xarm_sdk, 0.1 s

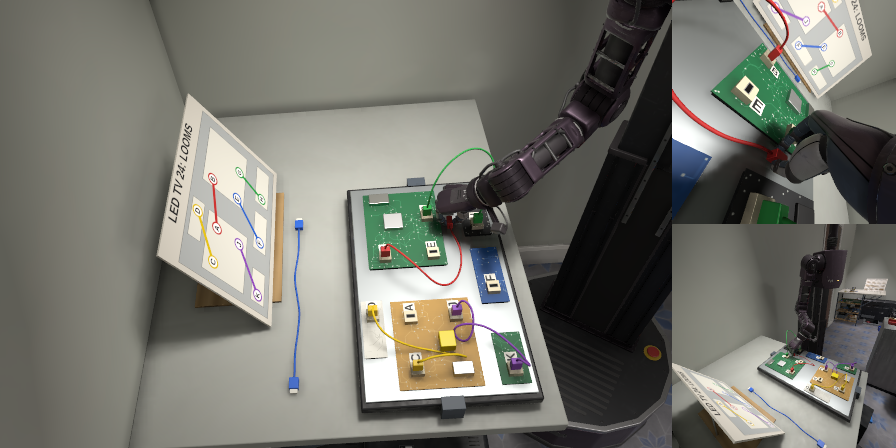R 260 -353 56, -24 -10 -97, 37 -93 0, 1, tips 12 29 104, 16 48 106, 5 37 57, -8 33 51, -17 33 46. Base. Camera 1019 -71 1040, -50 -38 -78, -55 83 -6
arm.set_servo_cartesian([259.8, -353.5, 55.9, 179.8, 15.0, 21.8])
arm.set_gripper_position(6)
arm.move_thumb(12.2, 29.0, 103.8)
arm.move_index(16.4, 47.8, 105.8)
arm.move_middle(5.4, 36.5, 56.6)
arm.move_ring(-8.0, 33.5, 51.1)
arm.move_little(-17.3, 32.9, 46.4)
base.move(0.0, 0.0, 0.0)

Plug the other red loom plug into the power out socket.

arm.set_servo_cartesian([259.9, -353.5, 55.6, 179.9, 15.0, 21.8])
arm.set_gripper_position(0)
arm.move_thumb(14.8, 43.7, 98.4)
arm.move_index(16.5, 32.5, 99.5)
arm.move_middle(5.4, 36.5, 55.1)
arm.move_ring(-8.0, 33.5, 49.1)
arm.move_little(-17.3, 32.9, 44.4)
